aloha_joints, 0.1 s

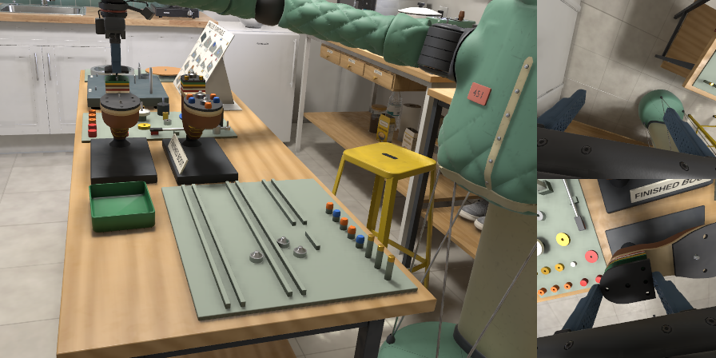R joints 102 58 -95 75 -85 97 -153, 872 -572 1034, 0 0 -100, 17 99 0, 71. L joints 4 110 11 114 114 -95 26, 564 562 1157, 0 0 -100, 0 -100 0, 110. Torso joints 569. Base. Camera 1142 788 1306, -44 -81 -39, -89 45 7
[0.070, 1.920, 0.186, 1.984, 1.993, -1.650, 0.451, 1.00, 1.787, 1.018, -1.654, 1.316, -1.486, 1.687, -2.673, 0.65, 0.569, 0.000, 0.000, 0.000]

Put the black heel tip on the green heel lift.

[0.070, 1.920, 0.186, 1.984, 1.993, -1.650, 0.451, 1.00, 1.785, 1.018, -1.655, 1.316, -1.486, 1.685, -2.673, 0.59, 0.569, 0.000, 0.000, 0.000]
